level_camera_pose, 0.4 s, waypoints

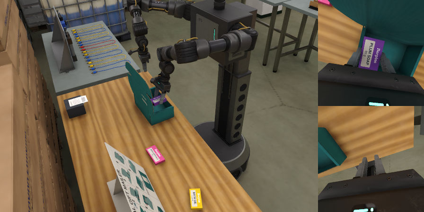R -165 972 1645, 0 100 1, -28 -1 96, 21. L -72 979 1299, -29 94 -18, -50 1 86, 54. Base. Camera 1117, -4 62 78, 100 7 0
R459743661500600501472499596021 L482745575471594482450501586054 B500500500

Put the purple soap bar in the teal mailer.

L478750582470594484455500589049
